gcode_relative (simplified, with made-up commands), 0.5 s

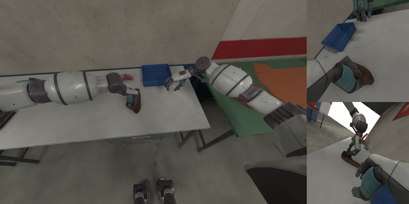R 667 -197 921, 2 25 -97, 10 96 25, 37, tips 22 29 153, 30 86 155, 6 87 154. L 588 106 865, -23 16 -96, -77 57 28, 4, tips 21 -43 154, 31 -66 156, 5 -67 155. Base. Head -6 54. Camera 156 -7 1486, 58 -6 -81, -10 -100 0

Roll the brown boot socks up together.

T1 G91 G1 X0.0 Y0.0 Z0.0 A0.0 B0.0 C0.0 S37.0
T2 G91 G1 X12.4 Y-6.2 Z8.8 A5.0 B7.0 C6.5 S0.0
